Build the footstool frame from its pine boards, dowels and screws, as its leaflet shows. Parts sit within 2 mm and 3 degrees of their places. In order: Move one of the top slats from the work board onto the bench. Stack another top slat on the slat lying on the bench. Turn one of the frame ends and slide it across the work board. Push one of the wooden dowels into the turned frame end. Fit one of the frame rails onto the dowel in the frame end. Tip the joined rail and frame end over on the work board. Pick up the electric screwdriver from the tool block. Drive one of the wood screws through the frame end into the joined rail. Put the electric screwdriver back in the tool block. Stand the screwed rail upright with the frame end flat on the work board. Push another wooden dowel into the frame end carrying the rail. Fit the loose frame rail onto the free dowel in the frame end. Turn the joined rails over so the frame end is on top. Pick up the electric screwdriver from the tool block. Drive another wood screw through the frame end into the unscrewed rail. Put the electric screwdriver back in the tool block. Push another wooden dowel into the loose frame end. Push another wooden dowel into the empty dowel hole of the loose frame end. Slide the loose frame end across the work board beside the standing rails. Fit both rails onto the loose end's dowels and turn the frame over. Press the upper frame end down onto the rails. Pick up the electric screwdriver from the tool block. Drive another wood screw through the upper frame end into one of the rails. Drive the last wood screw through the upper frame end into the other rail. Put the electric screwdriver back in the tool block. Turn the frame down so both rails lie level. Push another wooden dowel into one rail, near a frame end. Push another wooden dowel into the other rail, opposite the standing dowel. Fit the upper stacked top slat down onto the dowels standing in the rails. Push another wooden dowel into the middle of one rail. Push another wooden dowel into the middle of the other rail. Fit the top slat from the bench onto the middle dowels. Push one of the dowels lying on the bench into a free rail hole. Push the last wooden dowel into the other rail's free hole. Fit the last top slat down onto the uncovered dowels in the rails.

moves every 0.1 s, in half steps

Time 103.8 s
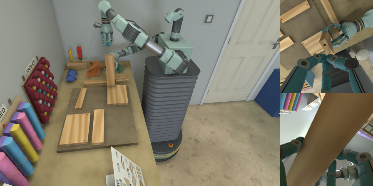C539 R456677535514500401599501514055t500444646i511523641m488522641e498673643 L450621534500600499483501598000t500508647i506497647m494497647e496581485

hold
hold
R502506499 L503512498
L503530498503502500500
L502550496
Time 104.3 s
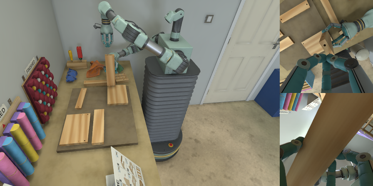C539 R456677536514499401599501514055t500444646i511522641m488522641e498673643 L449622534500600499482501598000t500508647i506497647m494497647e496582484

L501560494
L502558496
L502546496i494504497m506504497
L503524498
Ri497473492 L503508498
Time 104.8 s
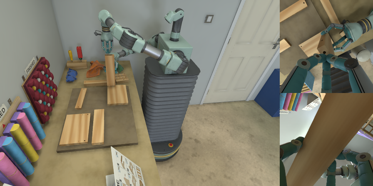C539 R456677536514499401599501514055t500444646i511522641m488522641e498673643 L449634534500600500483500599000t500508647i506497647m494497647e492589479

hold
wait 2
L500500497
L500506497
L500512497
L503518498
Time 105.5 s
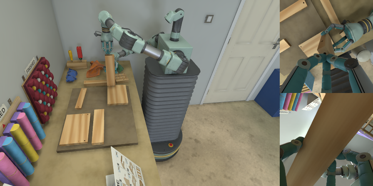C539 R456677536514499401599501514055t500444646i511522641m488522641e498673643 L449636534500600500483500599000t500508647i506497648m494497648e492590479

L503520498
L503520498
R502508499 L503518498i495503497m505503497
R502510499 L503524498
R502510499 L502528499i495503497m505503497
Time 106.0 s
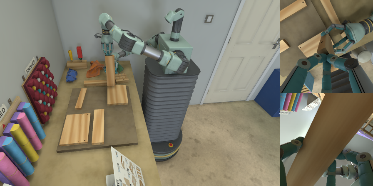C539 R456678536514500401599501514055t500444646i511522641m488522641e498673643 L449639534499600501483499599000t500508647i506498647m494498647e491592478

R502512499 L502532499
R502512499 L502536499t500493496i492504495m508504495
R502512499 L502540499i491504495
R500510497 L500544497m509505496
L500540497
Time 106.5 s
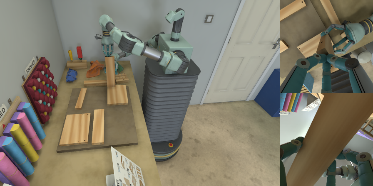C539 R456680536514500401599501514055t500444646i511522641m488522641e498674642 L449641534499600501483499599000t500508646i506497646m494497646e490594477

L500538497498500497500
Ri498473492m506474491 Lt500493497
Li491504496
hold
L500536497
R502502499 L500524497t500497498i495502498m505502498
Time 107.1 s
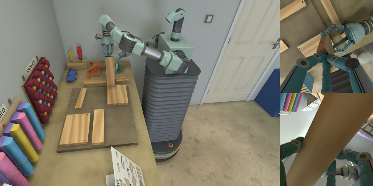C539 R456680536514500401599501514055t500444646i511522641m488522641e498675642 L449641534499600501483499599000t500508646i506497646m494497646e490594477

R502500499 L500508497t500503500i503497500m497498500
L500488497t500508500i508494501m492494501e501500507
L502468499t500508500i509493501m491494501
L504452499i507495501
L507448499
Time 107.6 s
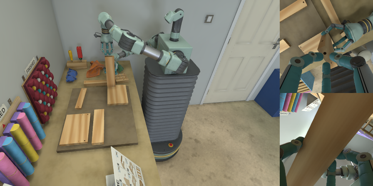C539 R456680536514500401599500514055t500444646i512522641m488522641e498674643 L449636534500600500483500599017t500517646i514492646m486492646e491592479

L508466497
hold
R502500499
hold
Ri498472493
L505498496t500505500i504498500m496498500
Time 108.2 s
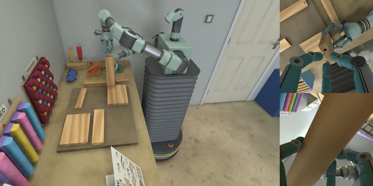C539 R456680536514500401599500514055t500444646i512522641m488522641e498674643 L449633534500600500483500599018t500517646i515491646m485492647e492589480

L519496485t500513500i511494500m489493500
L535492470t500520500i518490500m482489500
L564488448t500525500i523487500m477487500
L586486428t500527500i525486500m475486500
L607484412t500526500i524486500m476487500
